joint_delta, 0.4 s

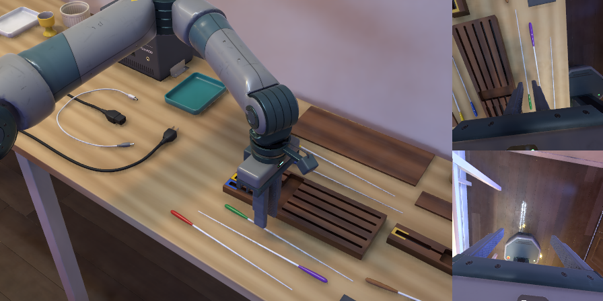R joints 93 8 -65 78 88 -115 71, 633 11 242, 0 0 -100, 0 -100 0, 128. L joints 5 96 -11 115 92 -82 23, 420 561 48, 0 0 -100, -3 -100 0, 24. Torso joints 645. Camera 788 -46 859, -45 59 -67, 80 60 -1

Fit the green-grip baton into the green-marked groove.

L495492486493489518495500
